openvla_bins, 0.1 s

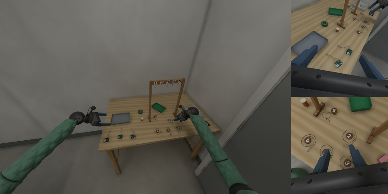R 301 210 961, -40 41 82, 64 -51 58, 50. L -313 182 794, 67 20 71, 56 49 -67, 110. Camera 1626, 0 -82 -57

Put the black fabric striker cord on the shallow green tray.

115 125 140 126 133 132 116 128 128 128 128 128 128 255
